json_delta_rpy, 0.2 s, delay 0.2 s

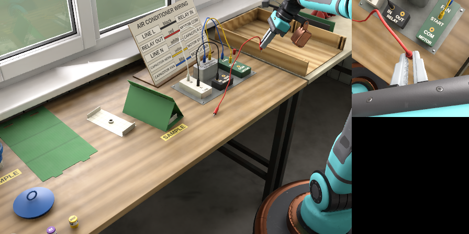R 504 -281 171, 38 28 -88, 58 -81 0, 10. Base. Camera -52 1072 885, 47 -65 -60, -81 -58 0

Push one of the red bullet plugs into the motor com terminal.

{"arm": {"position": {"x": 12.6, "y": -5.9, "z": -22.1}, "rotation": {"roll": 1.4, "pitch": -2.3, "yaw": -1.0}, "grip": 0.00}}
